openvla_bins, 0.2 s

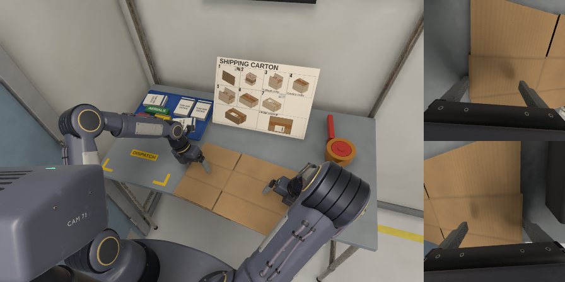R 245 211 980, -22 45 87, 86 51 -5, 110. L -60 109 1110, 39 67 63, 80 9 -59, 101. Base. Camera 1832, -10 -60 -79

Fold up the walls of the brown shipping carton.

123 117 116 128 127 128 255 125 126 127 120 141 119 229 128 128 128
